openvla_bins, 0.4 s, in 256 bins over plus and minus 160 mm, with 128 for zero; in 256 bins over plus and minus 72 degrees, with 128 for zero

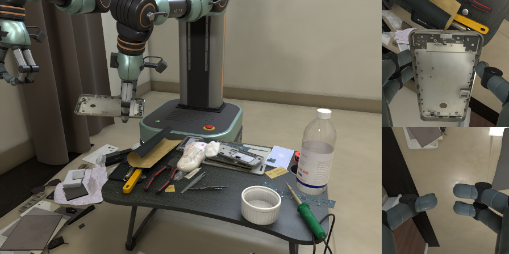R -427 -104 710, -11 95 28, 90 22 -38, 17, tips 0 -18 129, 12 17 130, -12 17 130. L -159 -55 728, -20 77 61, 9 64 -77, 76, tips 0 46 145, 12 -47 146, -12 -46 146. Camera 727, 0 -92 -38

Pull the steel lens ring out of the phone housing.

128 128 128 128 128 128 36 128 128 128 128 128 128 128 128 128 125 131 125 124 131 132 123 128 128 128 128 128 128 128 128 128
